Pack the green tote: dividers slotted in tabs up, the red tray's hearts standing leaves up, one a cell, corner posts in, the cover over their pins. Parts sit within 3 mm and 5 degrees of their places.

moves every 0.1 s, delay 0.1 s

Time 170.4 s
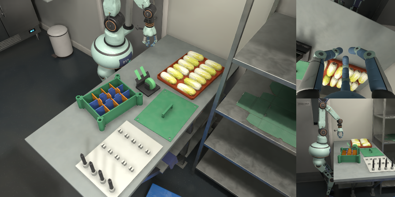C548 R504748606499600500574501567019t500483646i515508647m485509647e445625627

hold
R501496499500501500500
R503492497499503501500t500494500i505503500m495503500
R507490492499507503500t500482500i515509500m485509500
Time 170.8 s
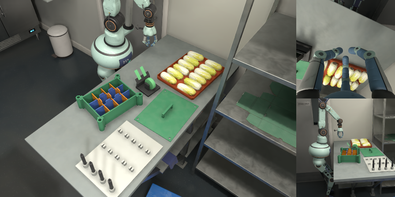C548 R504747606499600500575501566019t500483646i515508647m485509647e445625628

R511490486498511504500t500477500i520512500m480512500
R515493481498514506500
R518497479497516506500
R519500478497517506500
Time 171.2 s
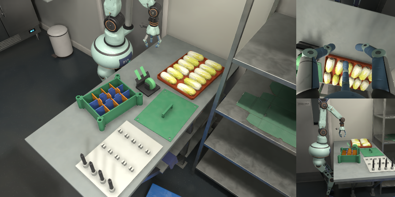C548 R509744599491600499585508552062t500460647i533519647m467520647e450626626

R518501478497516506500
R518502478497516506500
R518503478497516506500
R518504478497517506500
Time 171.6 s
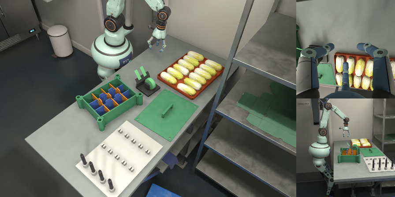C548 R516744589481598498594519529066t500459647i536521647m464521647e464629619

R518504478497517506500
R518505477497517506500
R518505477496517506500
R518506478496516506500
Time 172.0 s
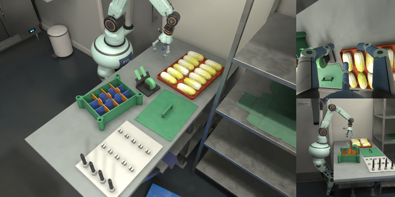C548 R524746580472596500596528503067t500459647i536521647m464521647e477634612

R518506478497516506500
R517507478497516506500
R517507478497517506500
R518508477497517507500
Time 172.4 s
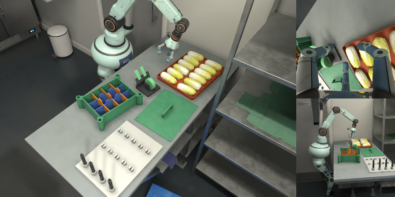C548 R531748570463593503590537478067t500459647i536521647m464521647e489643605

R518508477497517507500
R518509478497517506500
R517510478497517506500
R516511478497516506500
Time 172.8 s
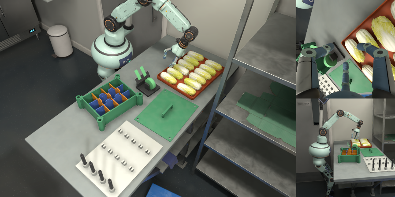C548 R539752561455589510577544455067t500459647i536521647m464521647e499655596

R516512478497517506500
R515514479497517506500
R514516479496517506500
R512518482496516506500
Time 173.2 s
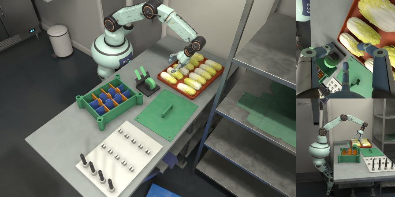C548 R546757552451585519559548435067t500459647i536521647m464521647e508671587

R509520485497515506500
R504521491498512505500
R500520496499509503500
R498514499499505501500
